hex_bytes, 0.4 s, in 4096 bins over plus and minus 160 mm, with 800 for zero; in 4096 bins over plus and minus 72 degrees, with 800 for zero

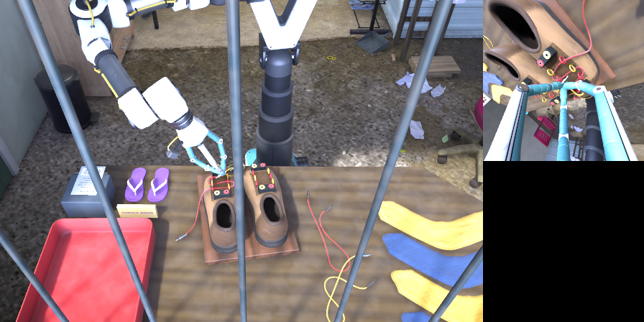R -75 896 824, 42 91 0, -36 17 92, 0, tips 0 -9 199, 5 3 199, -4 3 199. Base. Camera 1835, -1 72 69, 100 2 0

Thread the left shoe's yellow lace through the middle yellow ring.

8117F48028077FC807FFF800800800800800800800800800800800800
